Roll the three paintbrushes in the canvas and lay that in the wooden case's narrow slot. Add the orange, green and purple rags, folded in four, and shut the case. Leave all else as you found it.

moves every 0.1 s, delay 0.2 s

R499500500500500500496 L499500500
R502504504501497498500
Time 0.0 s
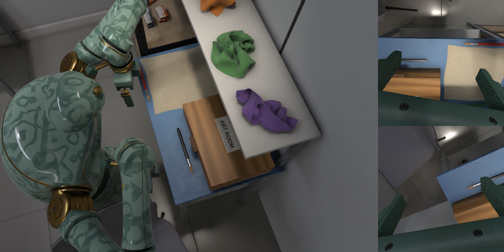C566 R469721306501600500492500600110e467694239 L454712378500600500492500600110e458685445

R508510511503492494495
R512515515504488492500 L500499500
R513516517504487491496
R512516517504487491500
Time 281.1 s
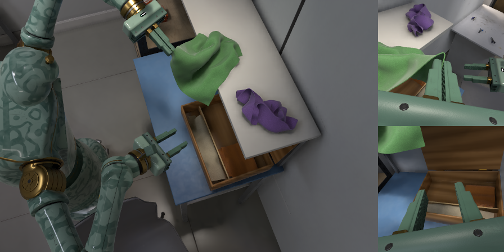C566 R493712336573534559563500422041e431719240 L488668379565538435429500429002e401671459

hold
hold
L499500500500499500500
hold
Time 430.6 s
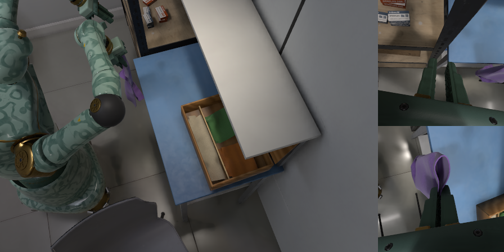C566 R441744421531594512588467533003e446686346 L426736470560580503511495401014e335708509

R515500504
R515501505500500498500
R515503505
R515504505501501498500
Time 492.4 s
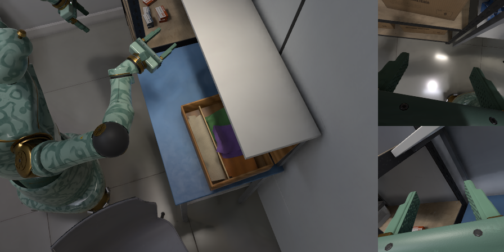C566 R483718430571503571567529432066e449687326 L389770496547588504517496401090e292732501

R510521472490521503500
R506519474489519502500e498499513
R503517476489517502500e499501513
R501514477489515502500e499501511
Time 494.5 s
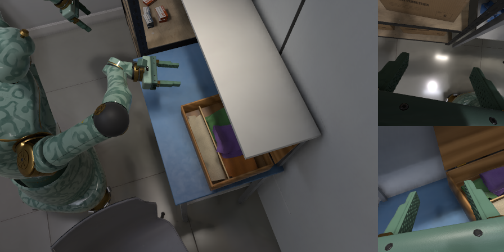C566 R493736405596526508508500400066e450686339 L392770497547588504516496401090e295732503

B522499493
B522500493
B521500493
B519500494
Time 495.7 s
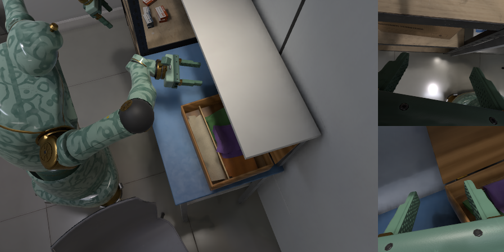C566 R511736405597526504504500400066e465686341 L414770502547588502512496401090e318732511

R511500500499504499500
R522500501499507498500
R528501501498509498500
R528501501498509498500
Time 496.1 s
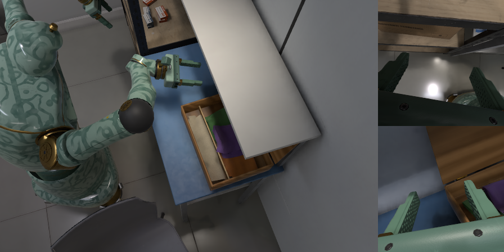C566 R513736405597525502502499400066e465687342 L414770501547588502512496401090e317732511

R527500501498509498500
R527500501499508498500e507519513
R527501501499508498500e509522511
R527501500498508498497e506522515
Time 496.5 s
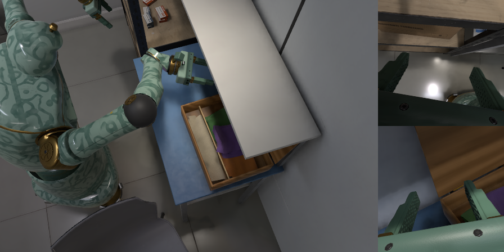C566 R525736406597523488489497401066e467691348 L414770501547588502512496401090e317732511

R527501501498509498500
R527499501498509497500
R527501502498508497500
R525501502498508498500
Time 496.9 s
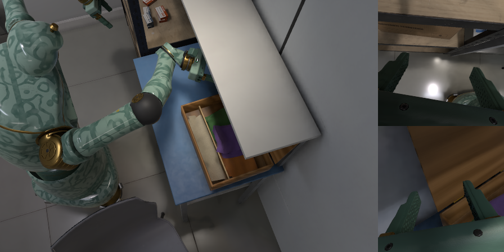C566 R536736406595520476476495403063e469700354 L414770502547588502512496401090e317732511

R515500501
Re501507503
R500498499500500499500
hold
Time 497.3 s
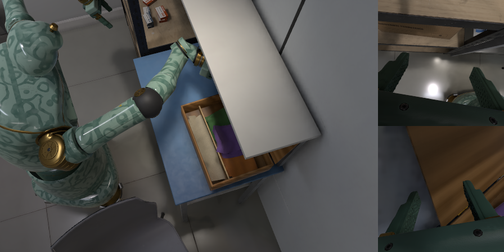C566 R546737407592517465466493406063e469708362 L414770502547588502512496401090e318732511

hold
R505501497
R512501495
R515502493
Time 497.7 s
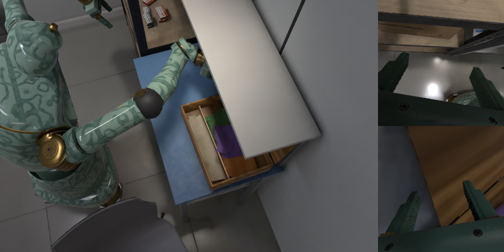C566 R546737407592516465466493406063e469709362 L414770502547588502512496401090e317732511

R515502494
R514502494
R514502495
R514503495e503512496
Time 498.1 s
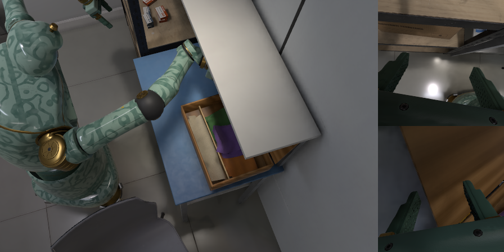C566 R552738404592516465465493406063e470711361 L414770502547588502512496401090e317732511

R514502495
R509501495
hold
hold
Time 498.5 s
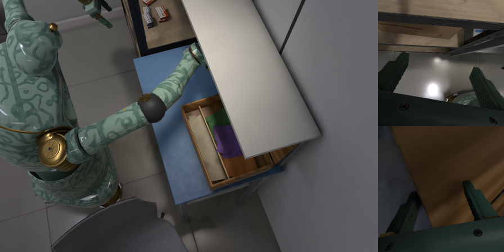C566 R558739402592516465466493406063e471715361 L414770502547588502512496401090e317732511

hold
R498499499502500499496
R495498498504501499492
R494498497504501499500
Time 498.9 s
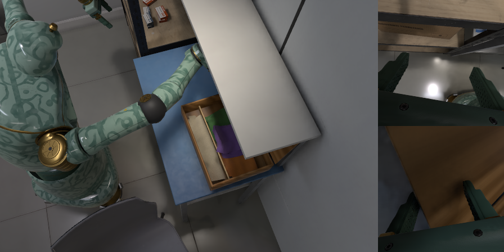C566 R559739402592516465466493406063e471715361 L414770502547588502512496401090e317732511

R494498497504501498500
R495499498505501498500
R495498498505501498500
R495498498504501499500
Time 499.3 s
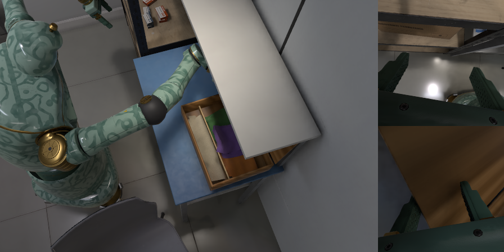C566 R557739401592516465465499406055e472714359 L414770502547588502512496401090e317732511

R494498498504501499500
R493498498504501498500
R493499498505500498500
R493499498505500498500
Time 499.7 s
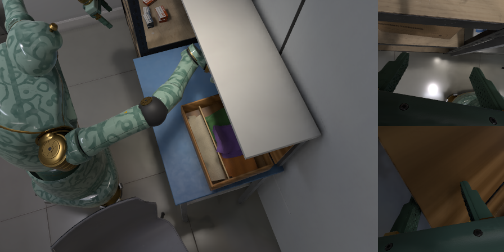C566 R555738401592517465464506407055e472713357 L414770502547588502512496401090e317732511

R493499498505501498500
R491497499505501497500
R489496500505500497500
hold
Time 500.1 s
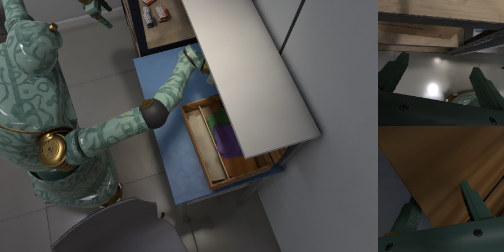C566 R552738400593516466463513408055e473712355 L414770501547588502512496401090e317732511

R497498499
hold
hold
hold
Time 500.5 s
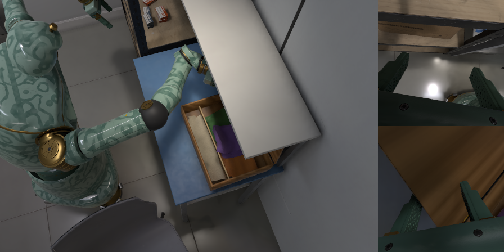C566 R549737400593515466464518409055e473711354 L414770501547588502512496401090e317732511

hold
hold
R495498500503500501500
R489496501507499502500
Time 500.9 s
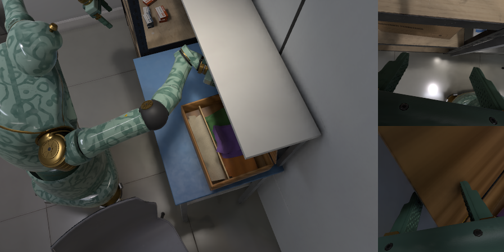C566 R549737400593515466464518409055e473711354 L414770501547588502512496401090e317732511

R486494500508499502500
R486494500508499502500
R487495500509499502500
R486496500509500502500
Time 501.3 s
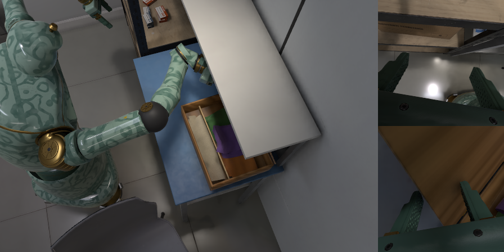C566 R545736400593520469464525410055e473709351 L414770501547588502512496401090e317732511

R486497499509500502500
R486496498510500502500
R486496497510500502500e499490490
R486497497511501502500
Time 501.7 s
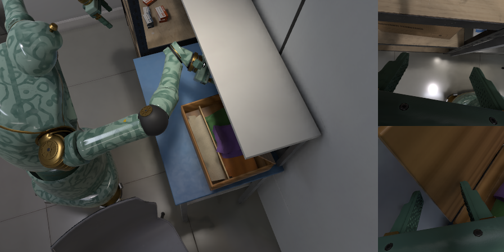C566 R539735400592527473464536414055e473706347 L414770502547588502512496401090e317732511

R485496497511503501500
R485497496512504501500
R485496495513505500500
R484496494514506499500
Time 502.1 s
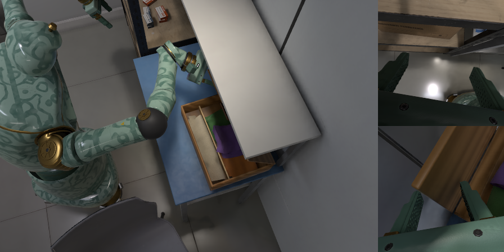C566 R533734399591533475461549422055e473703343 L414770501547588502512496401090e317732511

R484497494515508498500
R485498494515508497500
R486499493514507497500
R487499493513507498500
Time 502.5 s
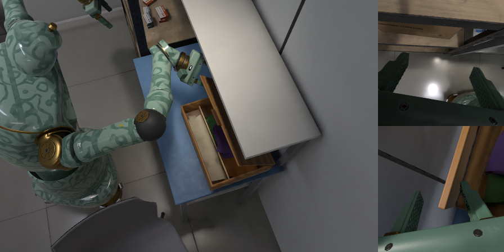C566 R527733397590536474456565438055e472700341 L414770501547588502512496401090e317732511

R489502494513507498500
R491503495513507498500
R493504495513507498500
R494505495513507497500
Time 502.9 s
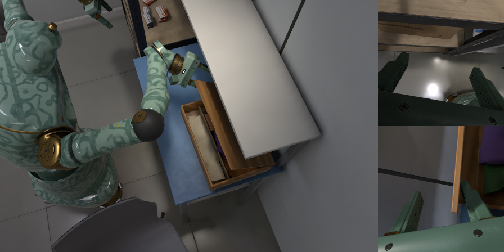C566 R522734395589538473454577456055e471697339 L414770502547588502512496401090e317732511

R494507495513508497500
R494507495513508497500
R494507495512507497500
R493509495511506497500
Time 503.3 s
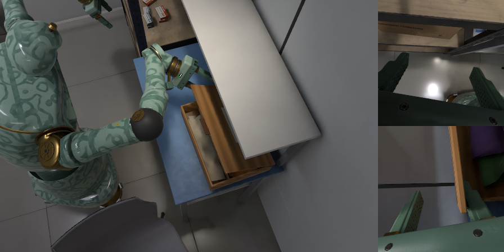C566 R520736393587540471453585477055e471696339 L414770501547588502512496401090e317732511

R493510496511506497500
R493510496511507496500
R493511496510507496500
R494510496509506497500
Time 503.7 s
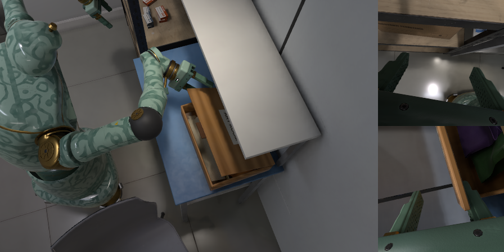C566 R517740391586540470456590496055e470695339 L414770501547588502512496401090e317732511

R497506498506504498500
hold
hold
hold
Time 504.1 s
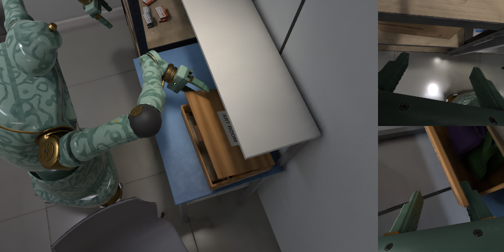C566 R515744390586540468461591509055e470694341 L414770501547588502512496401090e317732511

R497504498504502499500
R495509497507505497500
R494511498509506496500
R495511499509506497500
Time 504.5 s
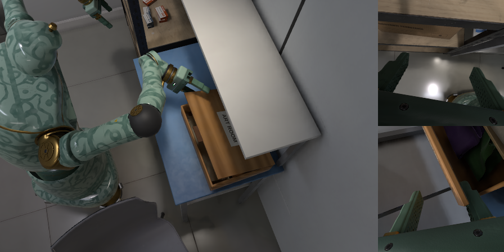C566 R515745389586540468462591513055e470694341 L414770501547588502512496401090e317732511

R495511498508505497500
R496510498508505497500
R496510499508505497500
R496509499507505497500
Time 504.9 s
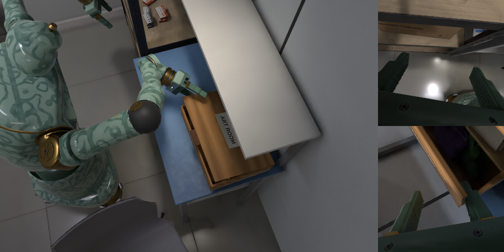C566 R513750389585540465468591526055e469694344 L414770502547588502512496401090e317732511

R497508500505504498500
R497506501505504498500
R497504503504504499500
R496502505504505500500
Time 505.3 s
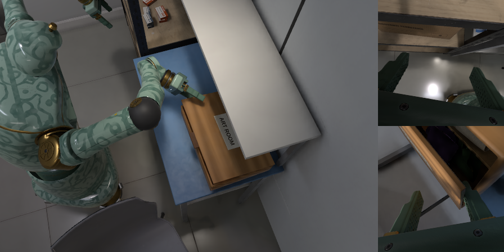C566 R512754389584540463474589537055e469695347 L414770502547588502512496401090e317732511

R496501505503506501500
R496500506503506502500
R497499506502504501500
R497499506502503500500
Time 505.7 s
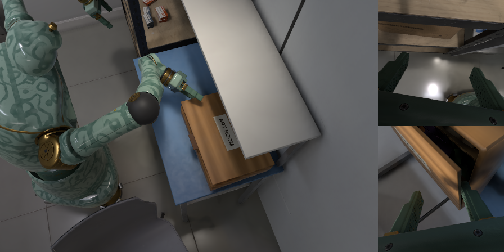C566 R510755391581542459477587543056e468695351 L414770502547588502512496401090e317732511

R497499505502502499500
R496500505502502499500
R497500504502502498500
R497500504503501498500
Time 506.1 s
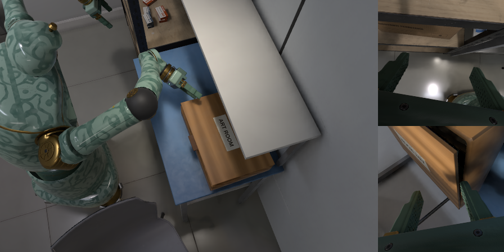C566 R509755393579543457479586547055e467695355 L414770502547588502512496401090e317732511

R496500505503501499500
R495499507503501499500
R492496510
R489494513
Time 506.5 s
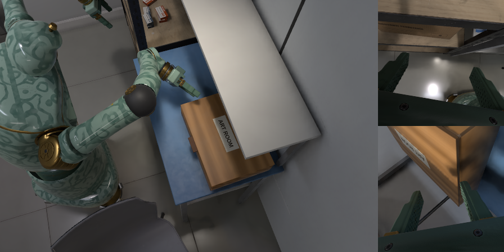C566 R508756395579543457481584550055e465695357 L414770501547588502512496401090e317732511

R488492514
R488492514
R492495509
hold
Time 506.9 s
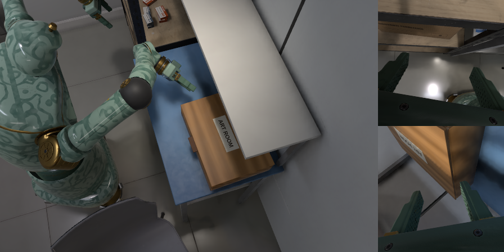C566 R504753401579543457482584551055e462693362 L414770502547588502512496401090e317732511

hold
hold
hold
R490494501497494501507
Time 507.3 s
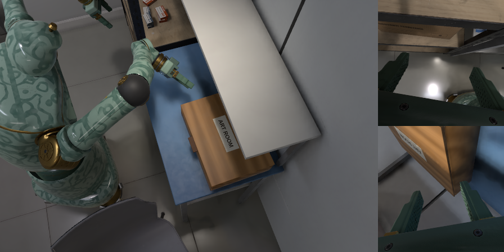C566 R503753403579543457482584551055e461692364 L414770501547588502512496401090e317732511

R482489503495487502514
R477485504494484502500e500488486
R477486504494484502507e500490487
R478487504493484502500
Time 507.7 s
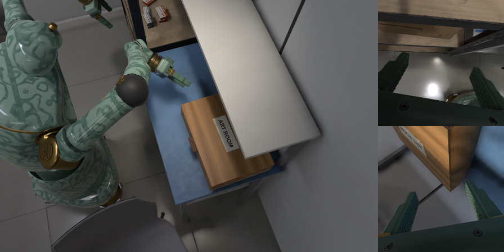C566 R498750404583543465475586545069e460690363 L414770502547588502512496401090e317732511

R477487505493484503507
R477486505494484503500
R477487504494484503507
R477487504494484502500
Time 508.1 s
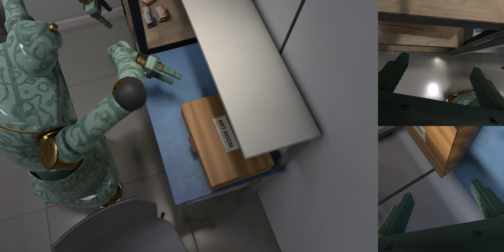C566 R488744406588544481463588529083e460686357 L414770502547588502512496401090e317732511

R476487504494484502508
R476487505494484503500
R477488505493484503507e504500489
R477488504493484502500e504501490
